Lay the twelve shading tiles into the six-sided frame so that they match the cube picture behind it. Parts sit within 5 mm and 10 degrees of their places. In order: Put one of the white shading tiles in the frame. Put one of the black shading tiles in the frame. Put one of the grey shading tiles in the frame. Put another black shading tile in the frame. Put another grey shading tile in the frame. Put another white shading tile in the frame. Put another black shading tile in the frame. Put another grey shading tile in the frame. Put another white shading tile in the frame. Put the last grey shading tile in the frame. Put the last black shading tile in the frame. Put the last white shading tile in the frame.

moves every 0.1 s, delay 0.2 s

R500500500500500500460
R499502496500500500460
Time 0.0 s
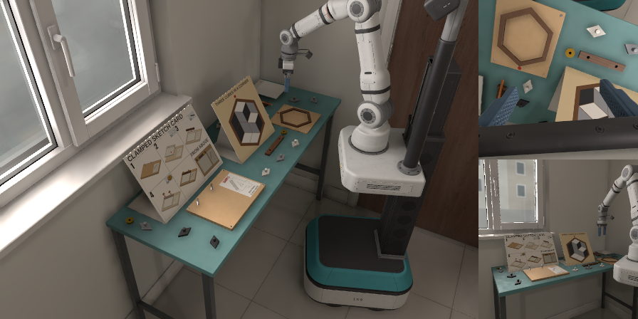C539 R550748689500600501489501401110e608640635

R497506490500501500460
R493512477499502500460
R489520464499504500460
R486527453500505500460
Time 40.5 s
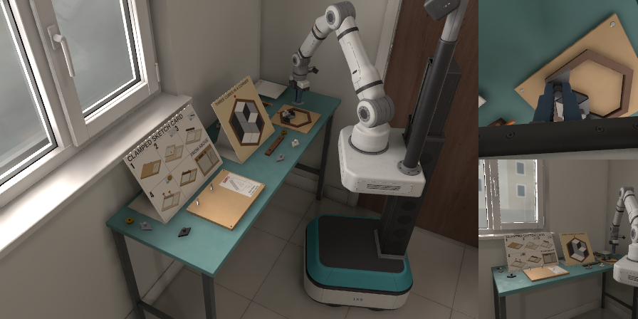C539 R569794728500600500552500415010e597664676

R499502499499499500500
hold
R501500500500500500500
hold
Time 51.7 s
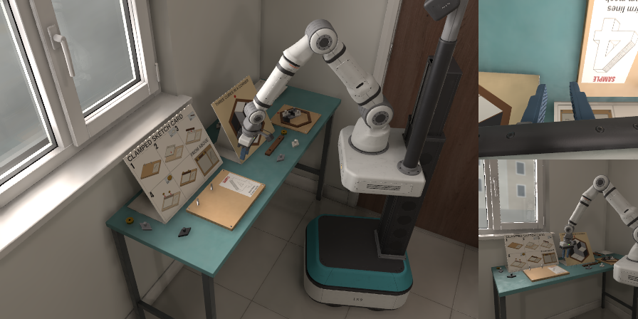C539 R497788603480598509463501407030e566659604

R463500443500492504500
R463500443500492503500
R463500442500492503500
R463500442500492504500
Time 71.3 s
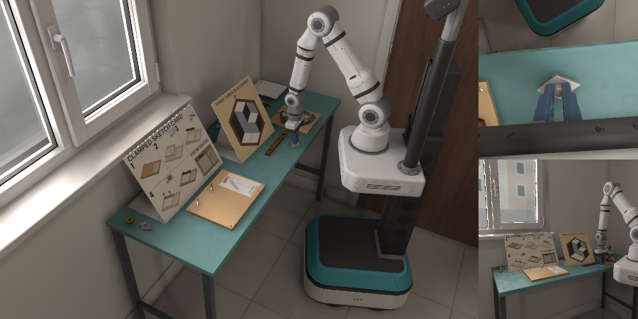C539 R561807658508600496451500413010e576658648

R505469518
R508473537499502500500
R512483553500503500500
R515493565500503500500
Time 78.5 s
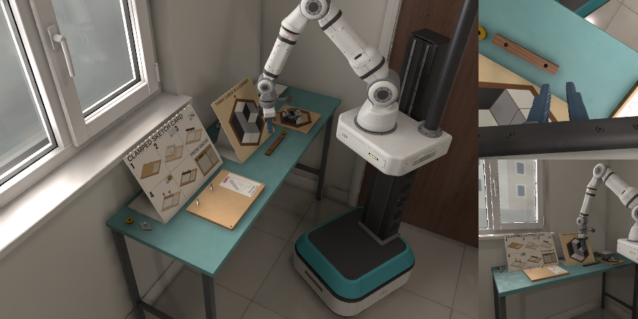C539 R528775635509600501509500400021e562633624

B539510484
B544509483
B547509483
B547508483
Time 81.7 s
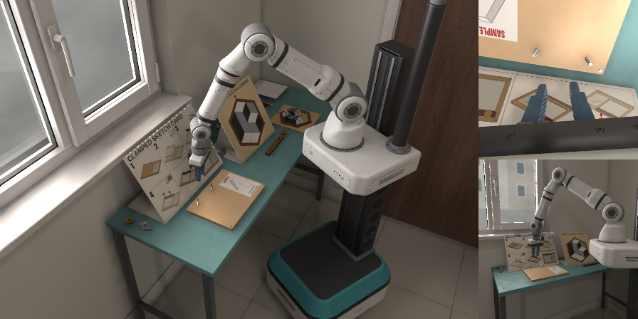C539 R455783567490599503472500404030e511647571

R458509452503515508500
R458509452504514507500
R457509454504514507500
R456509457504513506500
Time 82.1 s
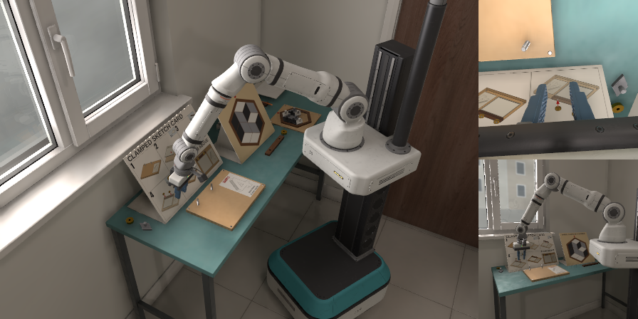C539 R436787545480597512449500414030e506663553

R456508467503511505500
R458506478503508504500
R461505494502506504500
R466506506502505503500
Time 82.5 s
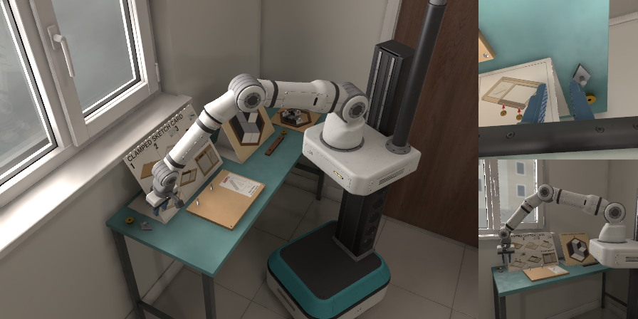C539 R420790530476595520436501423030e503678545

R477507510
R488509506501502501500
R496506502
R499503501500500501500
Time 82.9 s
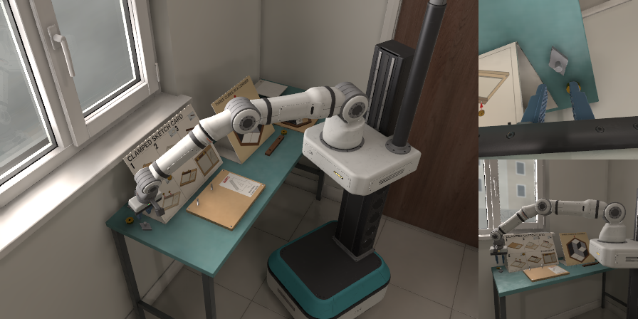C539 R407793529475594525430501428030e499696544

hold
hold
hold
hold
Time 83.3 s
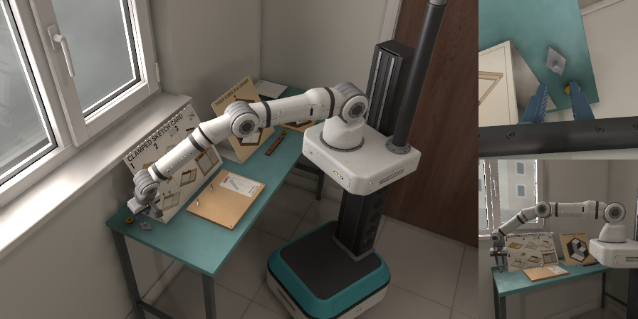C539 R406794530474593525430500429030e499699545

R501505500
R501511500
R501521499
R501526499500500500470
R502523500
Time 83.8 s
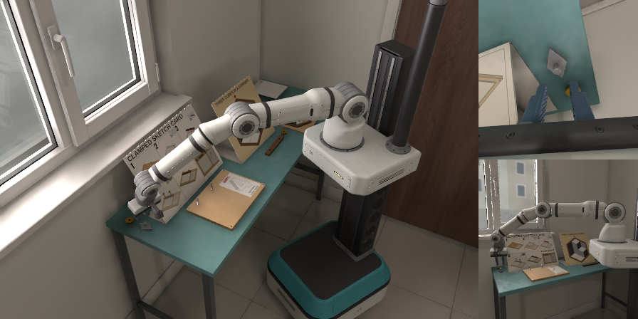C539 R406796530474593525430500429030e499700544

R501514500
R501506500
hold
hold
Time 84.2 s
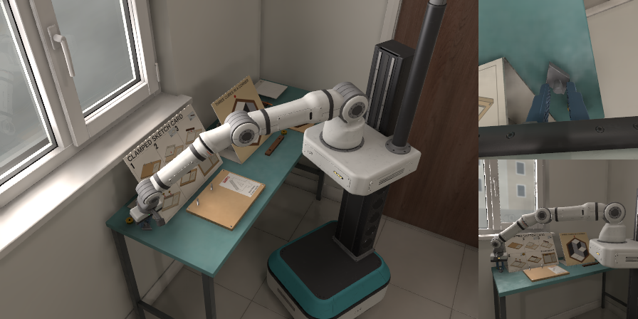C539 R406805530474593525430500429013e499709544

R500501500
hold
hold
R500494500
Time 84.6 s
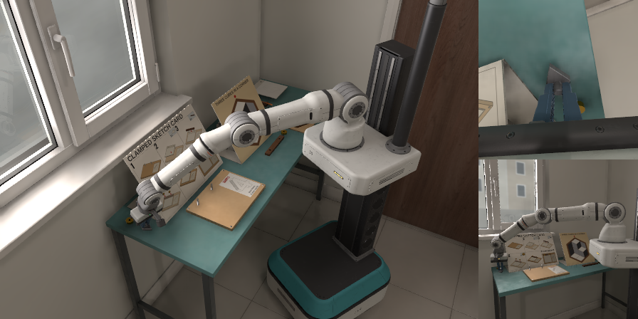C539 R407805530474593525430500429010e499709544

R500485500
R502468497500499500500
R507455495500497500500
R516445499500493500500
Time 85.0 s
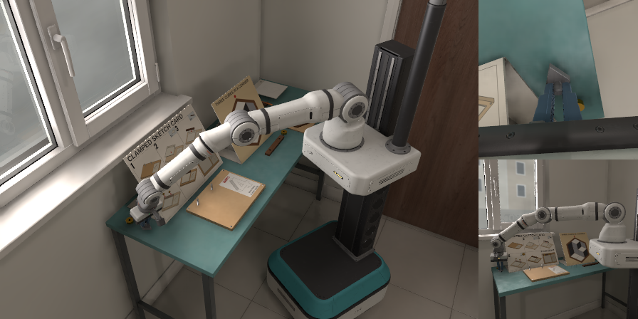C539 R406803529474593525430500429010e499706544

R526444508500489499500
R533448522500486499500
R535454534500484499500
R534461544500483499500
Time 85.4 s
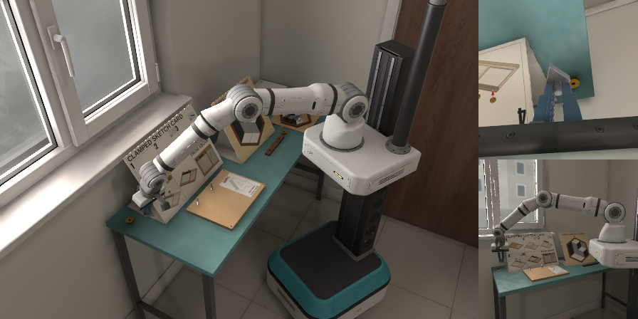C539 R412783529472593523437500422010e502679545

R532466549500483499500
R531471552500483499500
R531473554500483500500
R530475556500483500500
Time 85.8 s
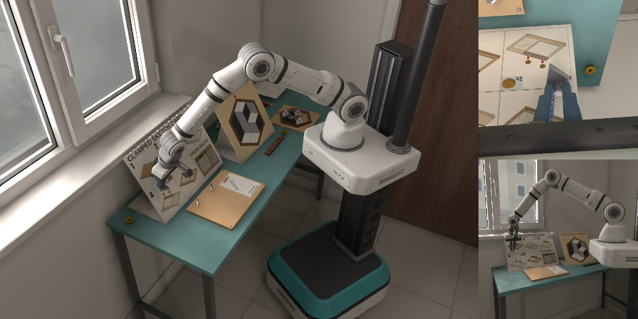C539 R426767545467593515457500410010e512651556

R530476556500484500500
R530478556500484499500
R531480556500484499500
R532483556500485500500
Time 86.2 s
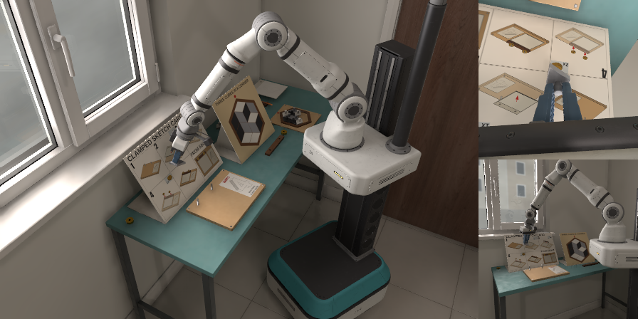C539 R440755571464593506482499402010e525631575

R534487555501486500500
R537491554501488500500
R540495553501490499500
R542500552500494500500
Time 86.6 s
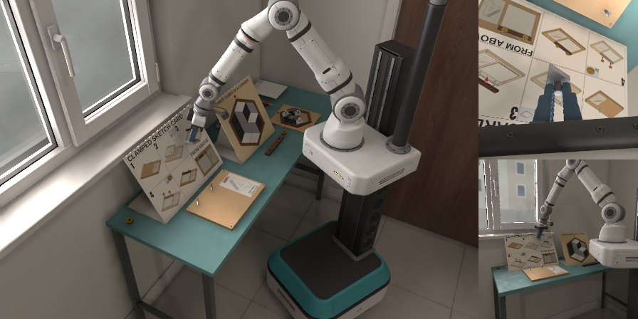C539 R453749593464593499503500400010e536623588

R544504550500496500500
R545508549
R546510547501500499500
R546513547501502499500
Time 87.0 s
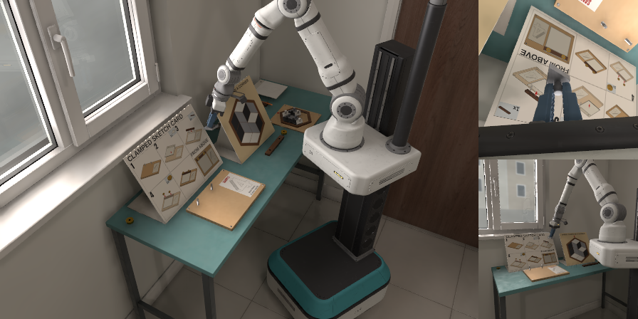C539 R469749612464593496510499401010e543620597

R546515546500503500500
R546518546500504500500
R547519545501505500500
R547521544501506499500
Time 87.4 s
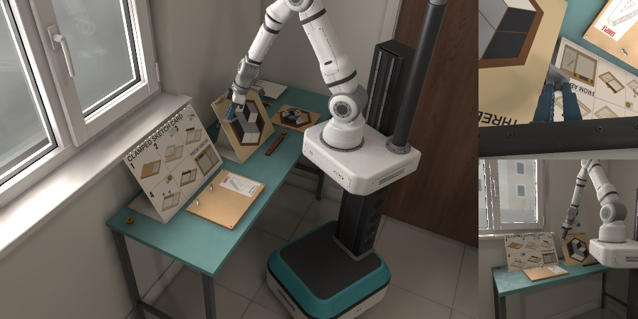C539 R487753631464593496508499400010e549619608

R546521544501506499500
R545522544500505499500
R545522544500505500500
R546523543500505500500
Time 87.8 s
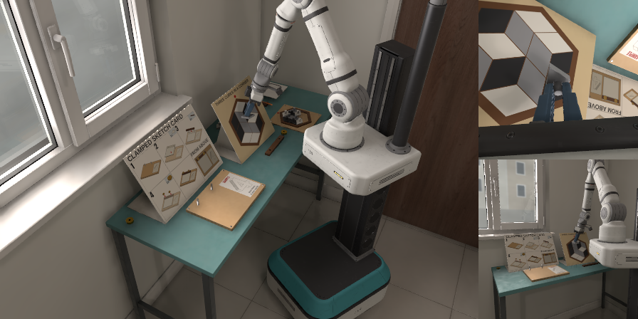C539 R506761650464593500500500400010e554622622

R546523543501505499500
R545523543501505499500
R545523543501505499500
R546524543500504500500
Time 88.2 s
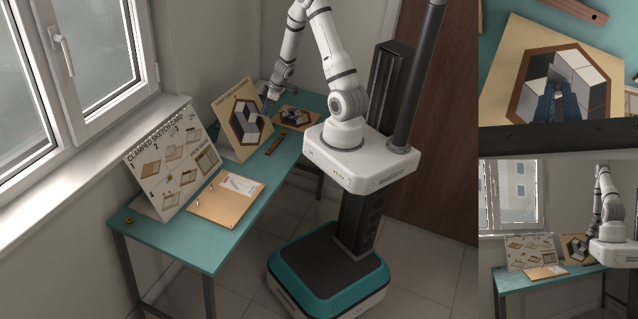C539 R527772670464593502492500400010e564631642

R546524543500504500500
R546524542500505500500
R546523542501505499500
R545523541501504499500
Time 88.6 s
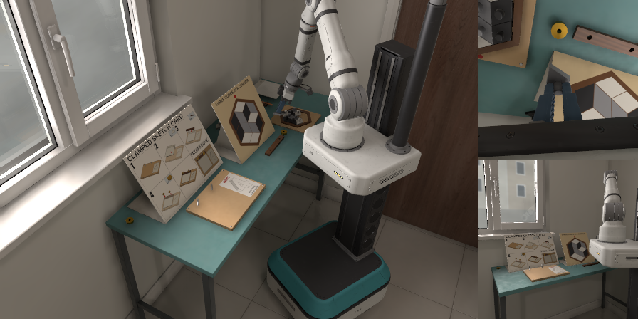C539 R544780685464593504487499401010e573638653

R543523540500504500500
R538521535500504500500
R532517529501503500500
R522511520501502499500
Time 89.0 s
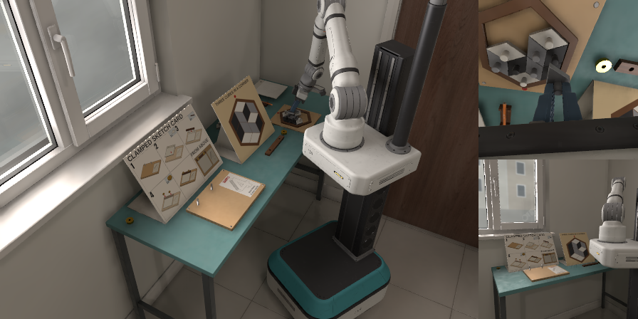C539 R562790702464593506481499402010e586649664

R513506512
R505503506
hold
R500500500
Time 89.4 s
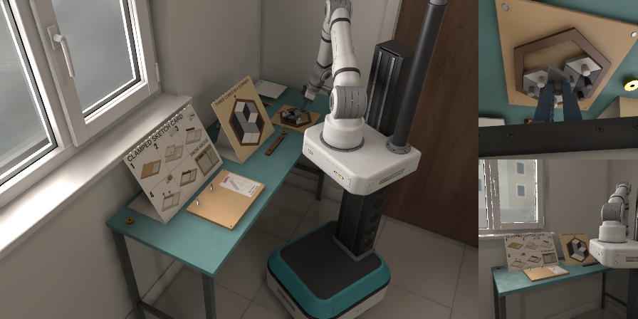C539 R572795711465593508478500402010e593656668

hold
R500500500500501500500
R500505500
R501510500
R501514500
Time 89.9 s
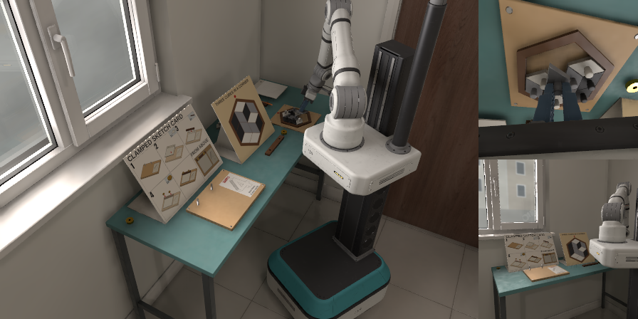C539 R573796712465593508477500403010e593657668

R500514500
R500512500
R499509500
R499506500
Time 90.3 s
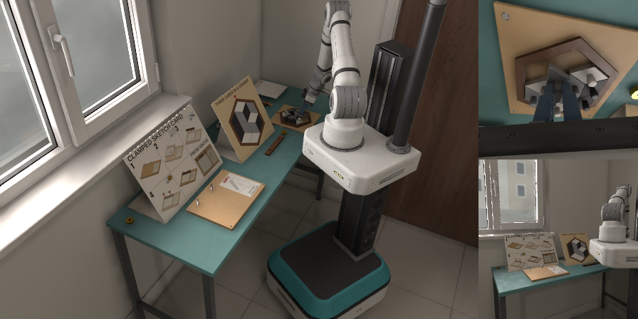C539 R573801712465593508477500403010e593661670

hold
R499501500
hold
hold
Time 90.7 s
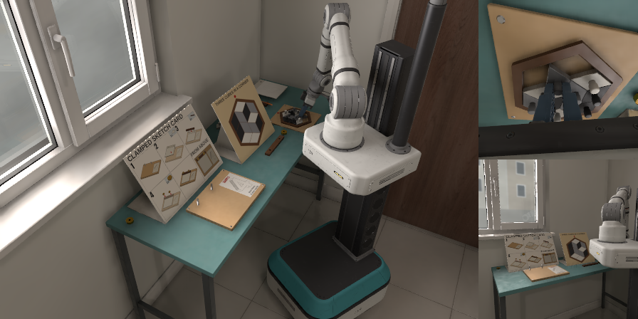C539 R573803712465593508477500403011e593663671

hold
R500499500500500500510
hold
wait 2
R500496500
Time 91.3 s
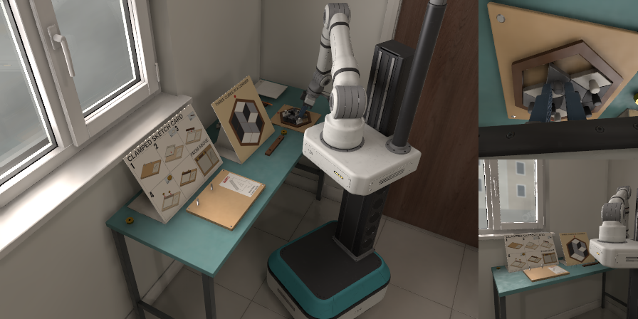C539 R573803712465593508477500403020e593663671

R500489500
R493481502500501500500
R481476506500502499500
R465479511499504496510
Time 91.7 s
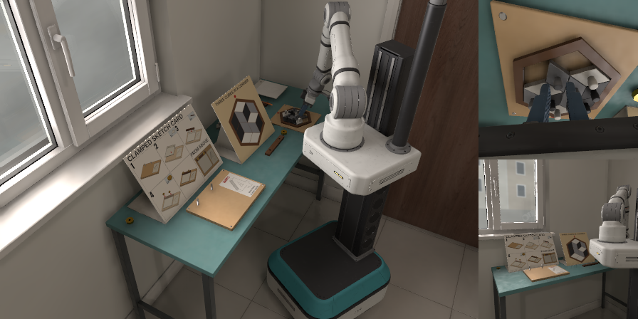C539 R573801712465593508477500403021e593662671

R450486516498506493500
R440493519497509491500
R438498520496511490500
R439500520496512489500
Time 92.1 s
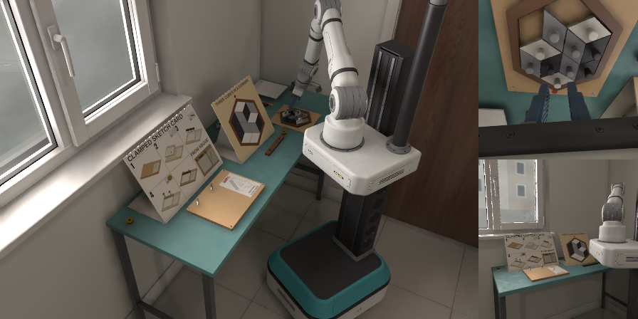C539 R557793717472596508471500404029e582656667

R438501520496512489500
R436500521496510491500
R435500521497508493500
R434500519498505496500
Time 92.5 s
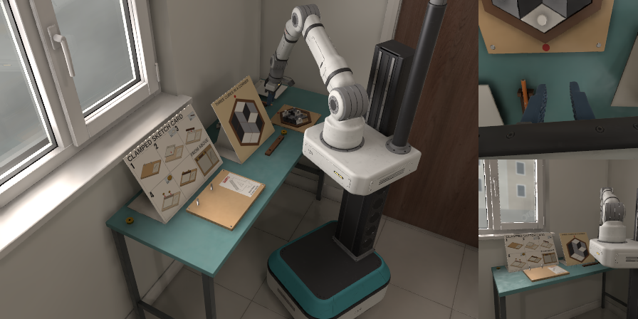C539 R531793725488599506456500410031e562663666

R433500513
R434500503
R439500488
R447501475
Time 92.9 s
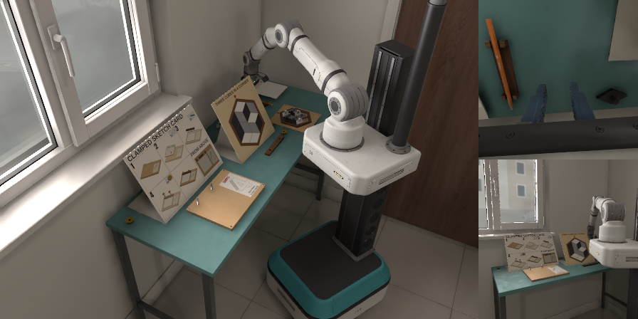C539 R504793732494600504451500413031e546678665

R458501468
R469502470
R481504479
R490505489
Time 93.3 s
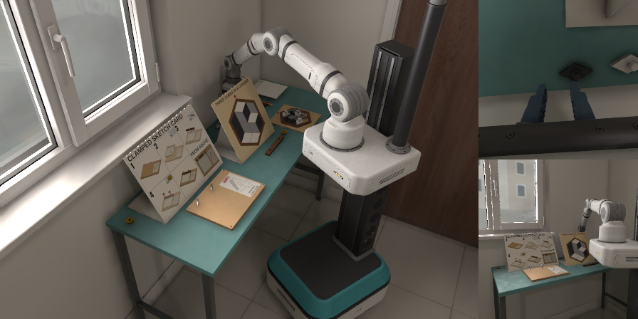C539 R484793722493600504451500413031e535683659

R496504495
hold
hold
hold
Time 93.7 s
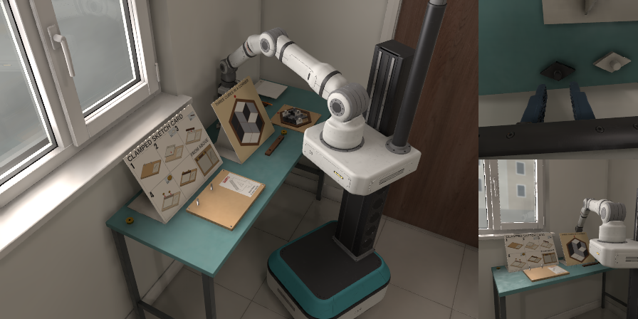C539 R480795717493600504451500413031e531683656

R501505501
R501511501
R502521500
R502525500500500500470
R502523500
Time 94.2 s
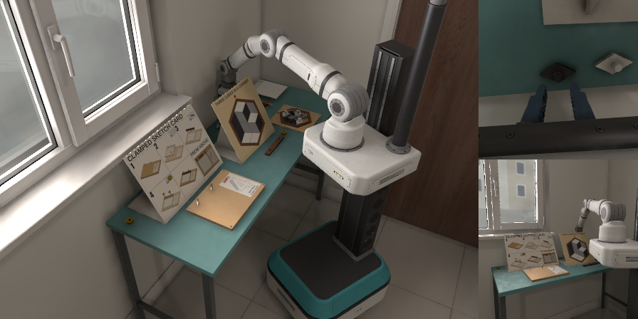C539 R480797717493600504451500413031e531684656

R501514500
R500507500
R500502500
hold
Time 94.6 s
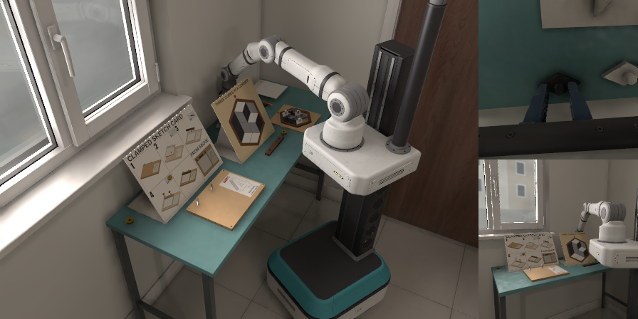C539 R480806717493600504451500413022e531691658

hold
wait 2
R500493500
R501484501
R507472505500496500500
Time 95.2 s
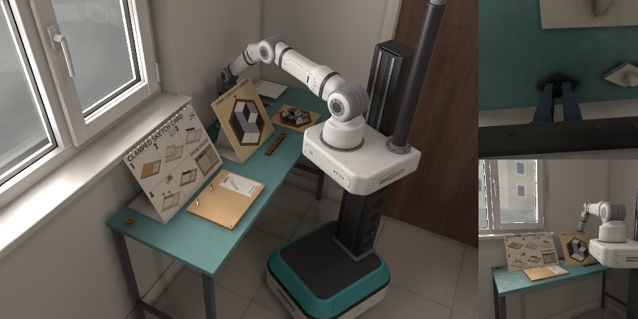C539 R480806717493600504451500413010e531691658

R517467509500491500500
R536471514500484500500
R552480516499479500500
R563488514499477500500
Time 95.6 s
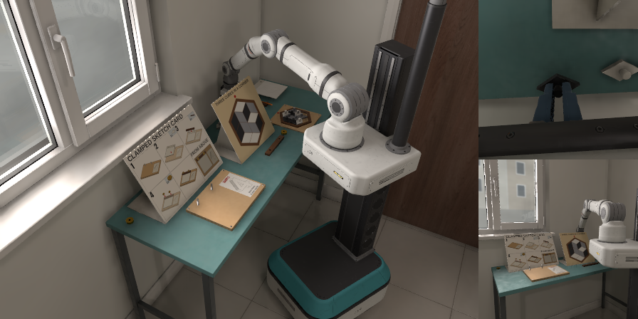C539 R485795720492600504458500409010e536680659

R567493510500477500500
R568496504500478500500
R569497500500480499500
R569498496500481499500
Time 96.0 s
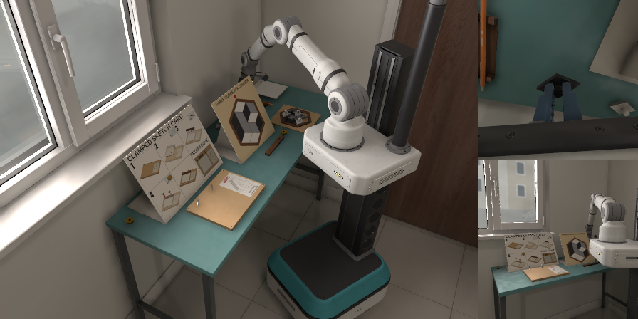C539 R507791725491600501485500401010e546672663

R569499494500481500500
R569501492500482500500
R568503492500482499500
R566505492500482499500
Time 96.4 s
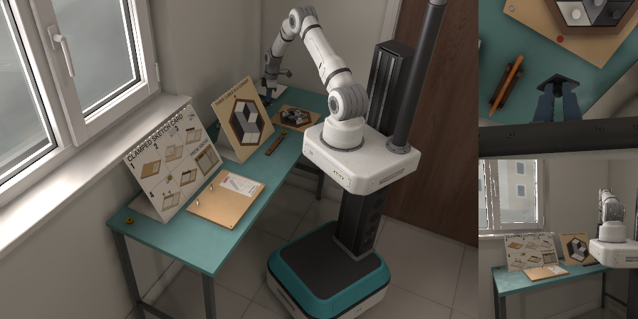C539 R539790724491600499517500401010e566661666

R564508491500483500500
R556511492500485500500
R545512493500488500500
R529510496500492499500
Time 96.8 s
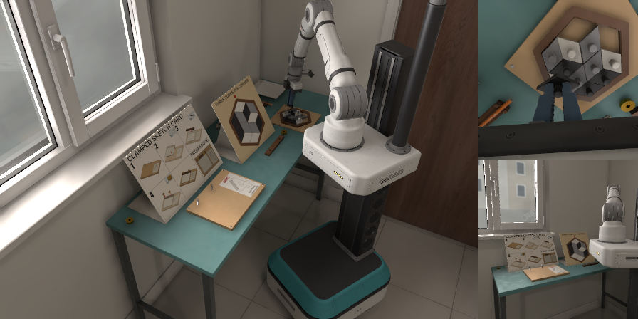C539 R566793720492600497540500408010e580659669

R517507497500495499500
R508503499
hold
R500500500
